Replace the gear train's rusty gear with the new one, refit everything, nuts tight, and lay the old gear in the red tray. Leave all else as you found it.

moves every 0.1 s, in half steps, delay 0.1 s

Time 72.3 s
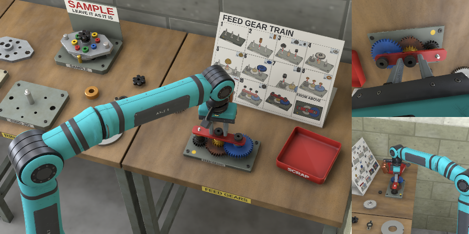C550 R503866539500600500406500533035

R497498499500638500500
R497498500500638500500
R497496500500638500500
R498496499498638499500
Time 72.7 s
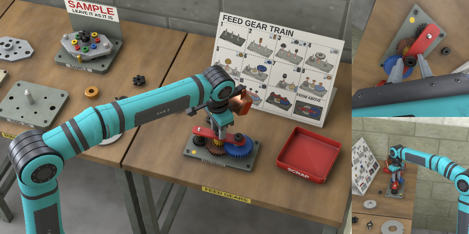C550 R503867539500600500461499592035

R498496499498638499500
R498498500500638500500
R498498500500638500500
R497498499500638500500
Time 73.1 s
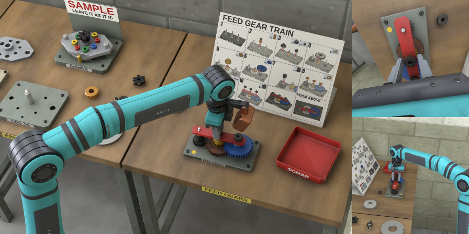C550 R504867539500600500543500590035

R497496499500638500500
R499496499500638500500
R498496499500638500500
R498498499498640499500
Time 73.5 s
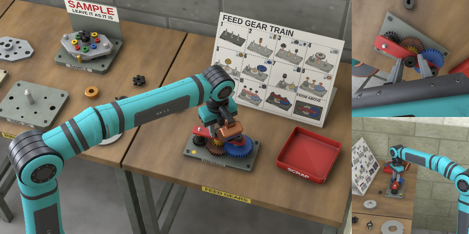C550 R504866539500600501596500529035

R496498499498640500500
R496498498500638500500
R498496499500630502500
R499496498501592502500
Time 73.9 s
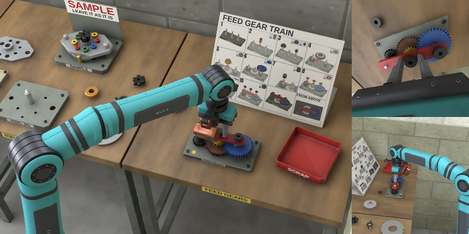C550 R503867539501600500586500448035

hold
R499498499500514500500
R496498499500502500489
hold
